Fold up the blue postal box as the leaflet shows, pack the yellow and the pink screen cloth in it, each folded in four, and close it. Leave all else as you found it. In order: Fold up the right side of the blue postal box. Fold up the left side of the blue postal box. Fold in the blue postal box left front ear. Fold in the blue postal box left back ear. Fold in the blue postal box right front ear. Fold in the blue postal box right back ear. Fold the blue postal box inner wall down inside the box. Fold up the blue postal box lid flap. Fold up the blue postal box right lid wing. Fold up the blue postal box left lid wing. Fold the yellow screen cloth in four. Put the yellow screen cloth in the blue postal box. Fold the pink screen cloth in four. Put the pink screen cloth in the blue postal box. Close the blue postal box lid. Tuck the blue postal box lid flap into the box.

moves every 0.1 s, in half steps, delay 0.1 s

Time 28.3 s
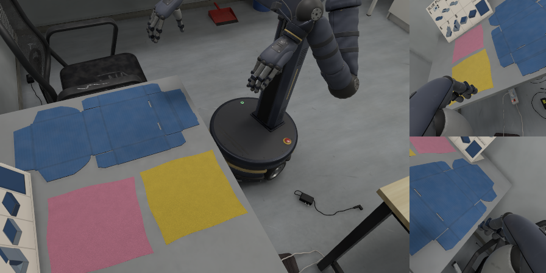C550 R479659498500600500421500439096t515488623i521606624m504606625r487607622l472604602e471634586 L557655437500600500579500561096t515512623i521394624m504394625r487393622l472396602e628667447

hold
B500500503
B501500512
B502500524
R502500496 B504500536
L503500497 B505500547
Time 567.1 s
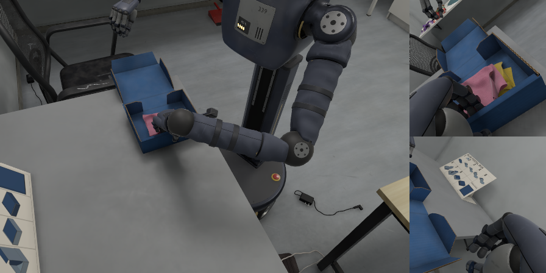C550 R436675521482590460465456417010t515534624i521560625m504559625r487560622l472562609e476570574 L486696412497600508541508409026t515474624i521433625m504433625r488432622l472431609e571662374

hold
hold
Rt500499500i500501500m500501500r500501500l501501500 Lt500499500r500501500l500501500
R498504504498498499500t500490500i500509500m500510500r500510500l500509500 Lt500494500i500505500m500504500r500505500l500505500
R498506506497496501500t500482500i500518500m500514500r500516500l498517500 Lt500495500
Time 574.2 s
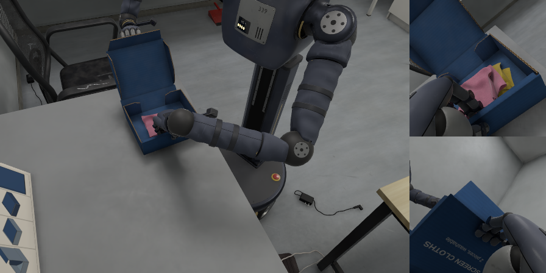C550 R453675489523550416512413452074t515502625i521591625m504591625r487592621l472593608e458606573 L486696412497600508541508409005t515464624i522444625m505444625r487444621l473445610e571662374

R513486468496496498500
R511488468
R513490468497498501500
R513492468496496500500
R512494470496496498500i499501500
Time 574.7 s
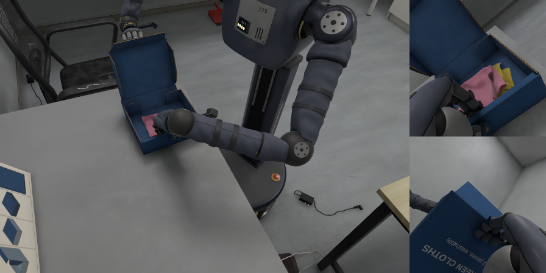C550 R456672480526547415514412455074t515502625i521591625m504592625r487592621l472593608e457608572 L486696412497600508541508409005t515464624i522444625m505444625r487444621l473445610e571662374

R511496474
R508498481498498499500
R505500487
hold
hold
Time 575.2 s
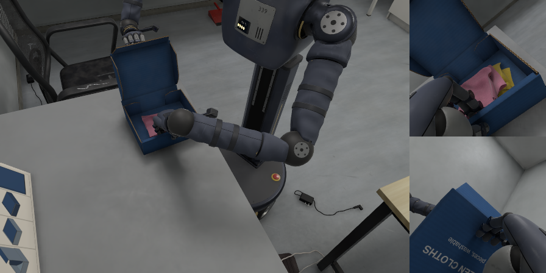C550 R458671476527545415514411457075t515502625i520591625m504592625r487592621l472593608e455611570 L486696412497600508541508409005t515464624i522444625m505444625r487444621l473445610e571662374

Ri501501501
hold
Rt500495500i501505500m500505500r500505500l500504498
R501500498i500506499
R500500496502498501500t500497500i500506499
R500502494502496501500i500504499
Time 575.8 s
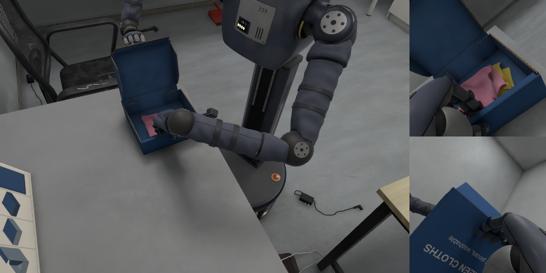C550 R458671475528546416514411456084t515497625i521597625m504596625r487596621l473594607e455611570 L486696412497600508541508409005t515464624i522444625m505444625r487444621l473445610e571662374

R500506494502494501500
R501508492502492501500
R500508489504492502500
R501508487504492502500
R503510488504492502500i500499501
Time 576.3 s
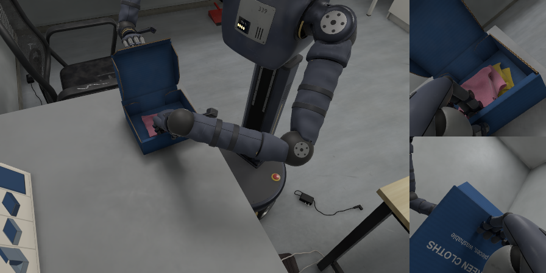C550 R458673473532548418518412456085t515497625i521599625m504597625r487596621l473594607e454613569 L486696412497600508541508409005t515464624i522444625m505444625r487444621l473445610e571662374

R503512488504492502500
R503510488504492502500i500498501 Lt500483494i499510496r501502500l500502499
R503512486i500498500
R506514485504498502500
R509516484i500499500
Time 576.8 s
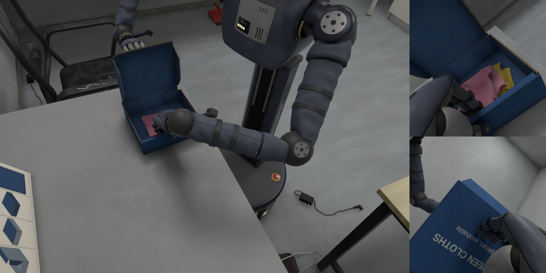C550 R460677470537551422522414454084t515497625i521596626m504597625r487596621l473594607e452617566 L486696412497600508541508409005t515464624i521444625m505444625r488445622l472445609e571662374

R507516483502500501500
R507518483504502502500
R507518483
R507516483500500500500i500500499
R507518483498500499500
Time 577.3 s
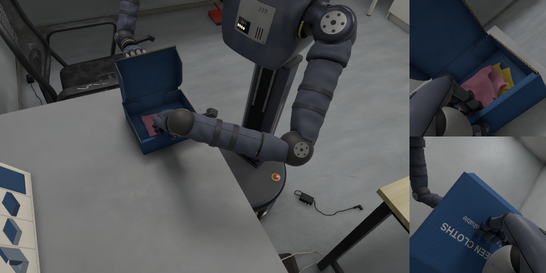C550 R461681466536552423522415453084t515497625i521596626m504597625r487596621l473594607e450621564 L486696412497600508541508409005t515464624i521444625m505444625r488445622l472445609e571662374

R507518483496500498500
R509516484496500498500e489516480
R509514482494500498500e490520481
R508512481494500498500e492522482
R509510484494500498500
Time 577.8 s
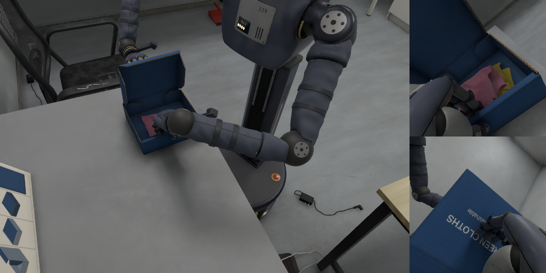C550 R464686461538547420520412457084t515497625i521596625m504597625r487596621l473594607e448627559 L486696412497600508541508409005t515464624i521444625m505444625r488445622l472445609e571662374

R507506483493500497500i500500501
R506506485493500497500
R508504486493500495500m500499500
R509504484493500495500
R509504482493500497500
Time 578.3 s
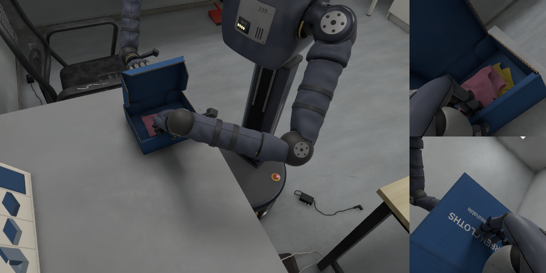C550 R466686457539541418517409463084t515497625i521596626m504596625r487596621l473594607e447632555 L486696412497600508541508409005t515464624i521444625m505444625r488445622l473445609e571662374

R507504483493500497500
R509502484494500498500
R508502486496500498500
R505502489
hold
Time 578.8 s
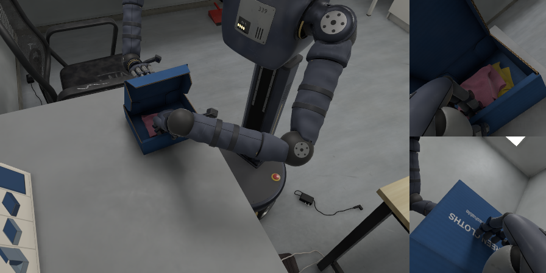C550 R468687453540535415515406468084t515497625i521596626m504596625r487596621l473594607e446636552 L486696412497600508541508409005t515464624i521445625m505444625r488445622l473445609e571662374

Rm500501501
Lt500483494m499502499r500503499l502501499
hold
hold
R502500496502500501500 Ll500499500
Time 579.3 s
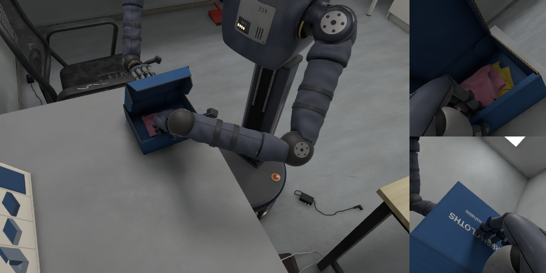C550 R468687453540535415515406468084t515497625i521596626m504597626r487596621l473594607e446636552 L486696412497600508541508409005t515464624i521445625m504444625r488445622l474445608e571662374

R502502496504500502500
R502502496507500503500m499500500
R502500494509500504500 Ll499499500
R502500494507500503500
R502500494507500503500
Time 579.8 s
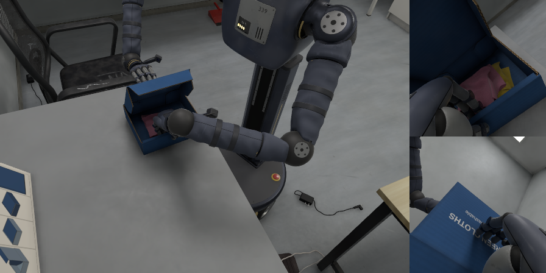C550 R468687452539540417517408464084t515497625i521596626m504596626r487596621l473594607e446634553 L486696412497600508541508409005t515464624i521445625m503444625r488445622l473444609e571662374

R502500494509500504500m500501500
R502500494509500506500
R502502494509500506500
R502502496507500503500
hold
